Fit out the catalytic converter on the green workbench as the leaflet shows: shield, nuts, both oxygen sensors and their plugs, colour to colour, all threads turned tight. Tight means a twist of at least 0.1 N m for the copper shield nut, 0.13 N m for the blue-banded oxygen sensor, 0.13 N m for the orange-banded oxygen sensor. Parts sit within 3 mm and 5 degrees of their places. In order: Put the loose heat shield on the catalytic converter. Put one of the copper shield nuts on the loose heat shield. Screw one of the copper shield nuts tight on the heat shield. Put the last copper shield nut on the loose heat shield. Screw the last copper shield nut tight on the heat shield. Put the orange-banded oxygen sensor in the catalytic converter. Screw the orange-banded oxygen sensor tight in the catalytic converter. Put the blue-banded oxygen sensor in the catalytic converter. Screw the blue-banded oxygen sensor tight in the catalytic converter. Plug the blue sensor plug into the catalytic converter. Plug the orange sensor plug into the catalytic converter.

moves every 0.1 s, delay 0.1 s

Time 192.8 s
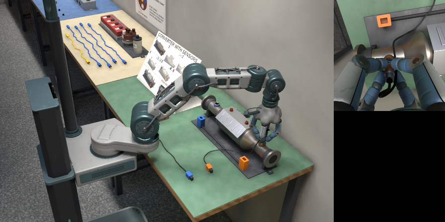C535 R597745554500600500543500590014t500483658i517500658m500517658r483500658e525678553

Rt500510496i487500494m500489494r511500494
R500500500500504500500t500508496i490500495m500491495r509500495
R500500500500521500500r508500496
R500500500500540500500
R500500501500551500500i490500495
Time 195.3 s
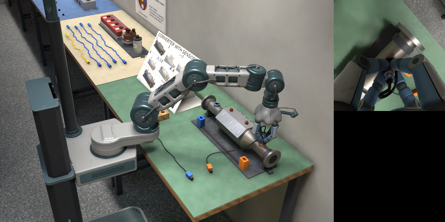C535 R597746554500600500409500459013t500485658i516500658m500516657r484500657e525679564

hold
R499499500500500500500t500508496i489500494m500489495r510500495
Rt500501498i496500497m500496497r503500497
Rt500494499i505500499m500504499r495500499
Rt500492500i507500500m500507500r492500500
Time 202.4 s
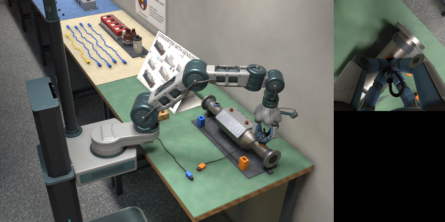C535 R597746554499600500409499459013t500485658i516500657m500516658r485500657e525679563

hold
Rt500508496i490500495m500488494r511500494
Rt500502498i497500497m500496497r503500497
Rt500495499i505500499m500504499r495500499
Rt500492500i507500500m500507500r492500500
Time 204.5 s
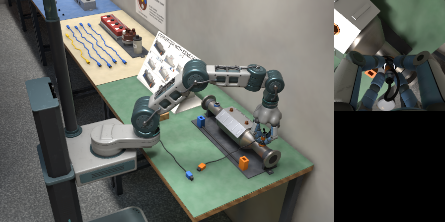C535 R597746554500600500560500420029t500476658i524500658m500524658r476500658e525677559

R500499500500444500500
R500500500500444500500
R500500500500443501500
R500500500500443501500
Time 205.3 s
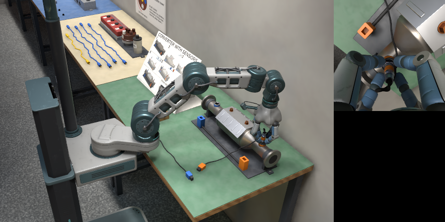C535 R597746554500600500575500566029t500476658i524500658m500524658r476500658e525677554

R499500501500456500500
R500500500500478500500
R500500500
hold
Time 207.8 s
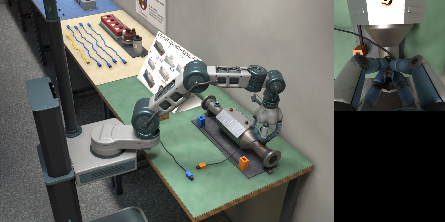C535 R597746554500600500587500451011t500485657i514500657m500514657r485500657e525677558

R499499500500553500500
R499499500499553500500
R499499501499553500500
R499499501500553500500e499500502
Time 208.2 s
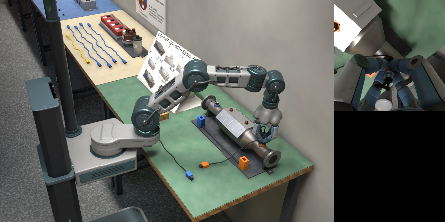C535 R597746554500600500528500404011t500485657i514500657m500514657r485500657e525678561

R499499501500553500500
R499499501500553500500
R500499501500553500500
R500499501499552500500
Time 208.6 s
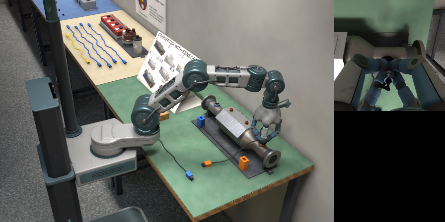C535 R597746554500600500453500412011t500485657i514500657m500514657r485500657e525678561

R500499501499553500500
R500499501500542500500
R500499501500523500500
hold
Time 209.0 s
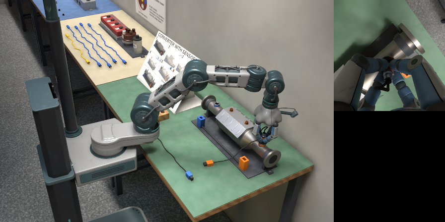C535 R596746554499600501410500456011t500484657i513500657m500513657r485500658e525679563

hold
Rt500532478i457500462m500458463
Rt500523485i467500475m500467475r535500474
Rt500506495i490500492m500490492r512500491
Rt500493500i509500500m500509500r493500499
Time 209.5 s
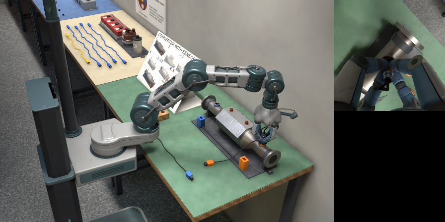C535 R596746554499600500409500458011t500483657i514500657m500514657r485500658e525679563

Rt500492501i511500501m500512501r490500500
Rt500492502i512500501m500512501r490500501
Ri508500501m500508500
Rt500499500i502500500m500502500r498500500
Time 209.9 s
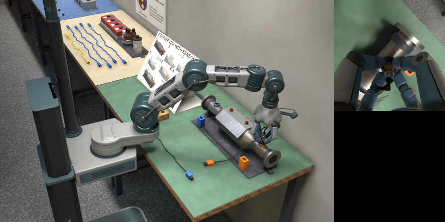C535 R597746554500600500409500459031t500475658i524500657m500525658r476500657e525679563

R500499500t500495500i505500500m500505500r494500500
R500495500t500491500i508500500m500507500r491500500
R500490500i508500500
R499483500
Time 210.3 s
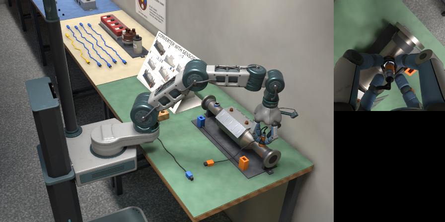C535 R597745554500600500409500459044t500468658i531500657m500531658r469500658e525679563

R498476500500499500500
R491473502500495500500
R483474505500489500500e485487507
R474480510500482500500e476484519
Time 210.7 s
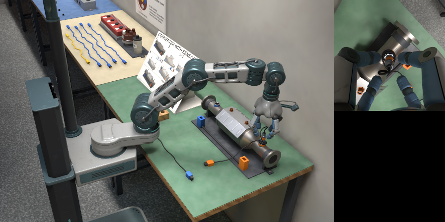C535 R594735555500600500411500455050t500465658i534500657m500534658r465500658e522676564

R468486514500475500500e471486528
R463492516500470500500e467491535
R459497518500465501500e465497539
R456499520500461501500e460495536
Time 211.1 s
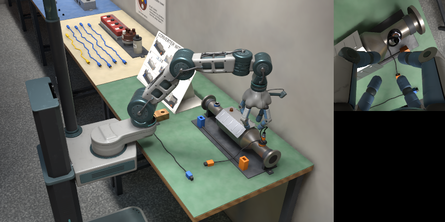C535 R581730560501600500434500425050t500465658i534500657m500534658r465500658e508671577

R452501523500458501500
R450502523500456500500
R449503524500455501500e450497528
R450503526499454501500
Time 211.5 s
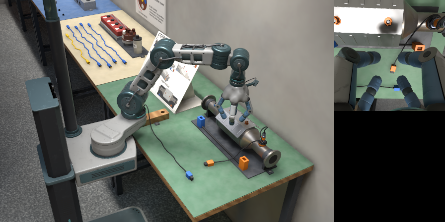C535 R561730570501600501490501401050t500465658i534500657m500534658r465500658e488666589

R449503527499454501500
R451503525500454501500
R451505526500454501500
R450505528499454501500
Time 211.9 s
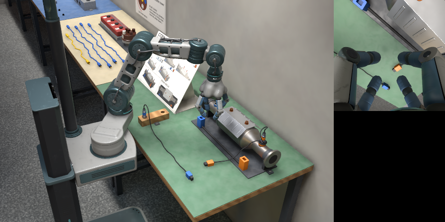C535 R540732581501600501554500416050t500465658i534500657m500534658r465500658e467662597

R450505527499455501500
R451505526500455501500
R451505527500455501500
R451506528500454501500
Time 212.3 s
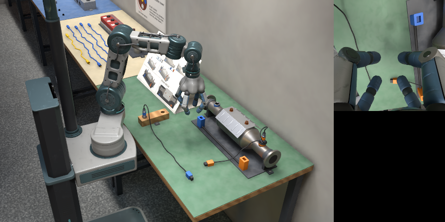C535 R519734592501600500594499467050t500465658i534500657m500534658r465500658e445658601

R452506528500454501500
R452507528500455501500
R452508528500455501500
R452509528500454501500e460500489
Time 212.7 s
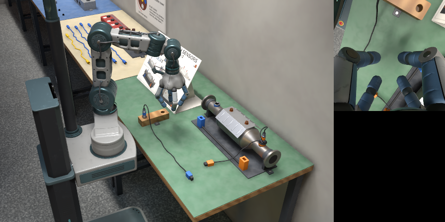C535 R499737604501600500595499532050t500465658i534500657m500534658r465500658e426657601

R454510529500454501500
R455512528500457500500
R461517527500462500500
R467523524500468501500
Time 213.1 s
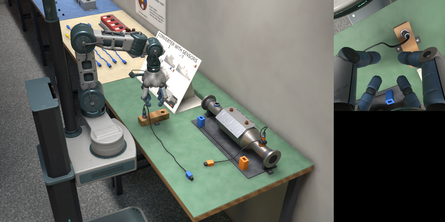C535 R480742617500600500556500583050t500465658i534500657m500534658r465500658e412657595

R476528518500477501500
R486532512500486500500
R494533507500494500500
R498530502
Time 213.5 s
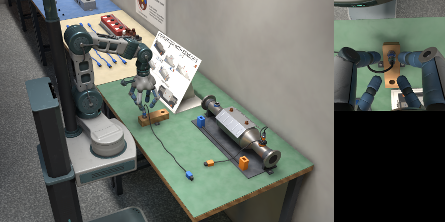C535 R471754624500600500529500596050t500465658i534500657m500534658r465500658e414657596

R500525500
R499519500
R500511500
R500506500
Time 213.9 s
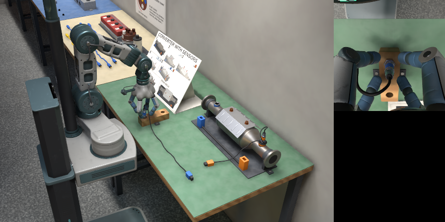C535 R471764624500600500529500596050t500465658i534500657m500534658r465500658e418658598

hold
hold
hold
Rt500506500i495500500m500495500r505500500
hold
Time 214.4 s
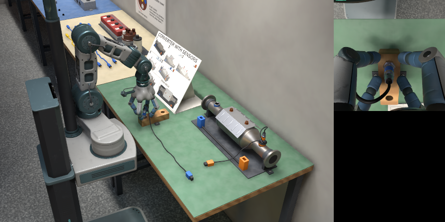C535 R471765624500600500529500596050t500465658i534500657m500534658r465500658e418658598

Rt500506500i495500500m500495500r505500500
Rt500506500i495500500m500495500r505500500
Rt500506500i495500500m500495500r505500500
Rt500506500i495500500m500495500r505500500
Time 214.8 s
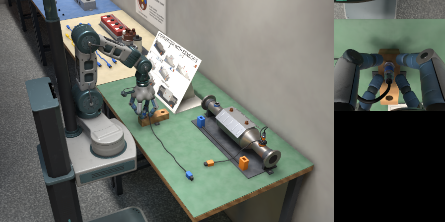C535 R471765624500600500529500596036t500473658i528500657m500528658r471500658e418658598

Rt500506500i495500500m500495500r505500500
Rt500506500i495500500m500495500r505500500
Rt500506500i495500500m500495500r505500500
Rt500506499i495500500m500495500r505500500
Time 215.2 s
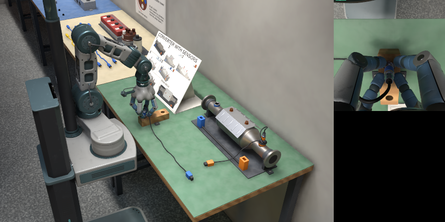C535 R471765624500600500529500596022t500481658i522500658m500522658r477500658e418658598

Rt500506499i495500500m500495500r505500500
Rt500506500i495500500m500495500r505500500
Rt500501500i495500500m500499500r505500500
Ri495500500r501500500
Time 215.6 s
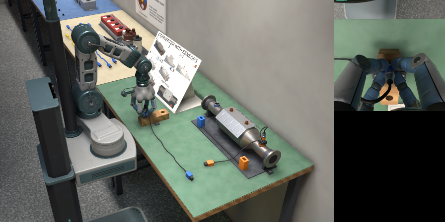C535 R471765624500600500529500596014t500486658i517500658m500519658r482500658e418658598

Rt500499499i495500500
Rt500506498i495500498m500492497r507500497
Rt500510496i491500495m500488495r512500494
Rt500510496i490500494m500487494r514500494
Ri490500494r513500494
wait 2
R500497500
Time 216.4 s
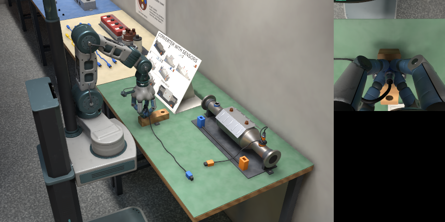C535 R471765624500600500529500596012t500487658i514500657m500518658r483500658e418658598

R501493500
R502487500
R504483500500499500500
R511478500
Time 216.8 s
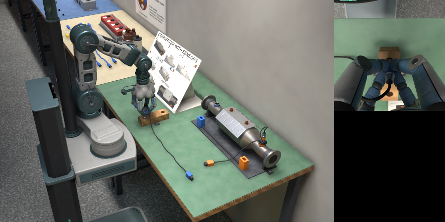C535 R471760624500600500528500596012t500487658i514500657m500518658r483500658e416658597

R520475500500498500500t500510495i488500493m500486493r515500492
R532475501500496500500t500511494i486500492m499484492r516500491
R541477501500495500500r517500491
R548481502500494500500
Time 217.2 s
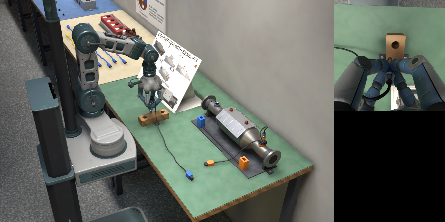C535 R483750624500600500524500597011t500487658i514500657m500518658r483500658e421658599

R552483502500494500500m499483491
R554485502500493500500
R554485501500493500500
R554486501501493500500e544509511
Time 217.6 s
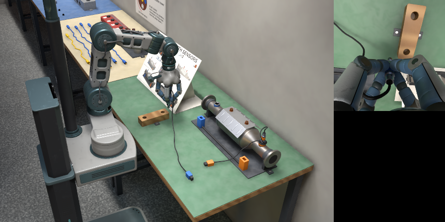C535 R506743625500600499514501599011t500487658i514500657m500517658r483500658e439659605

R554487501501494500500e544512509
R553488502500494499500
R554489502500493499500
R555490502501493499500
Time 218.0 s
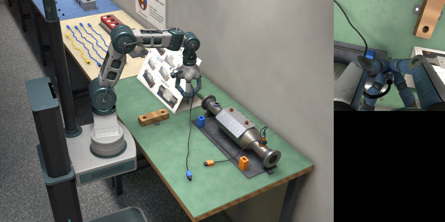C535 R528738625499600499504501600011t500487658i514500657m500517658r483500658e459664609

R554490501501493499500
R551492501500494499500
R546496501500495499500
R536501501501496499500
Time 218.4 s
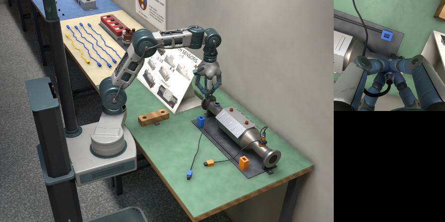C535 R550735626499600499495501600011t500487658i514500657m500517658r483500658e479670611

R526505500501497499500t500511495i486500492m499484492
R514509501
R506512501
R501512500
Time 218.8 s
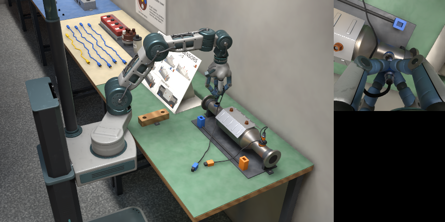C535 R557738626500600500492500600011t500487658i514500657m500517658r483500658e487673611

R500511499
R500511500500500500500
R500510500
R499508500
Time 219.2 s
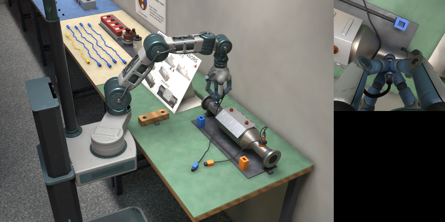C535 R557743626500600500493500600011t500487658i514500657m500517658r483500658e487674611

R500505500m499484492
R500503500m499484492
R500503500m499484492
Rm499484492
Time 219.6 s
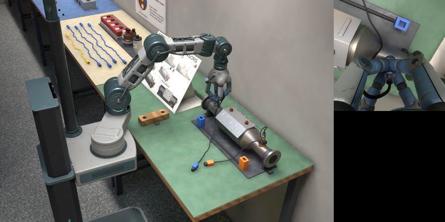C535 R557745626500600500493500600011t500487658i514500657m500518658r483500658e487674611

R499500500m499484492
Rm499484492
Rm499484492
Rm499484492
R500500500500504500500m498484492
R500500502500511500500m498484492
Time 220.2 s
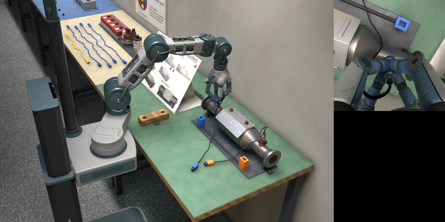C535 R557745626500600500495500600011t500487658i514500657m500517658r483500658e487674611

R501500502500524500500m498484492e501505502
R501500502500539500500m498484492
R501500502500550500500m498484492
R501500502500553500500m498484492
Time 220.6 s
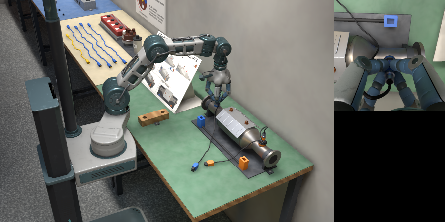C535 R557745626500600500544500590011t500487658i514500657m500517658r484500658e487675612

R501500501500553500500m498484492
R501500501501554500500m498484492
R502500501501554500500m498484492e502504499
R502500500500553500500m498484492
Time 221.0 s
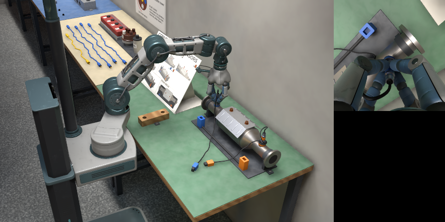C535 R557745627500600500594500534011t500487658i514500657m500517658r484500658e487676612

R501500500500553499500m498484492
R501500499500554499500m498484492
R501500499500554500500m498484492
R501500499501553500500m498484492e501505499
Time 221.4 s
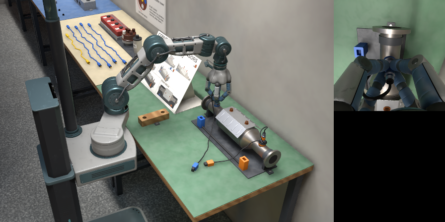C535 R557745627500600500591500459011t500487658i514500657m500517658r484500658e487676612

R501500499501553500500m498484492
R500500498500554500500m498484492
R500500498500554500500m498484492
R500500498500553500500m498484492
